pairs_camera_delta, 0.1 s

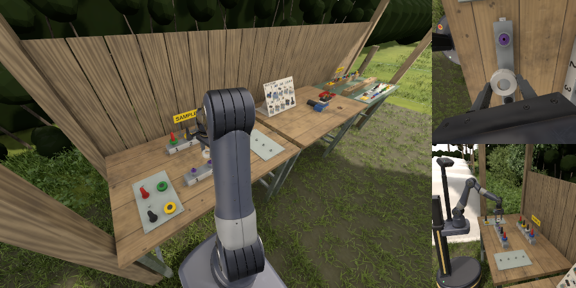R -46 44 770, 0 75 67, -72 -46 52, 55. Base. Camera 1579, 0 -74 -67

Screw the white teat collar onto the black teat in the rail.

position x=+31 y=-20 z=+14 rotation rx=-0.1 ry=-6.6 rz=-6.0 grip=-8 | base forward=+0 left=+0 turn_left=+0.0
